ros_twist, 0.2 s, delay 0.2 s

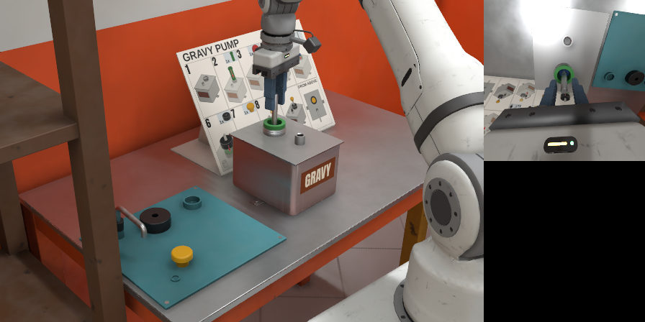R 691 -245 964, 1 0 -100, -28 96 0, 29. Base. Camera -231 582 1480, 69 -55 -47, -62 -78 1

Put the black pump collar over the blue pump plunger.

twist: {linear: {x: 0.002, y: 0.049, z: 0.166}, angular: {x: 0.00, y: 0.00, z: 0.17}}
gripper: {position: 0.082}
cmd_vel: {linear: {x: 0.000, y: 0.000}, angular: {z: 0.00}}
